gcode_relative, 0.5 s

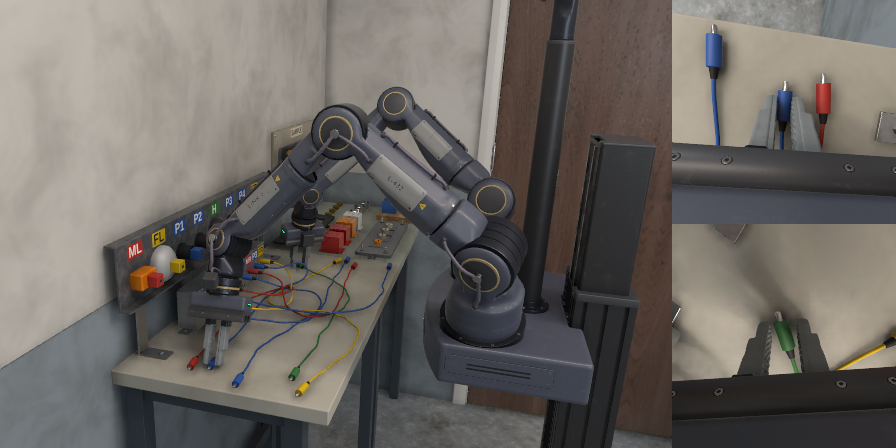R 562 -246 16, 14 -16 -98, -75 -67 0, 24. L 544 306 16, -3 41 -91, 100 6 0, 13. Base. Camera 81 1189 571, 24 -93 -28, -96 -26 3

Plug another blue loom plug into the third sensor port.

T1 G91 G1 X-6.0 Y6.6 Z0.7 A-8.2 B-6.9 C0.5 S23.6
T2 G91 G1 X0.0 Y0.0 Z0.0 A0.0 B0.0 C0.0 S0.2
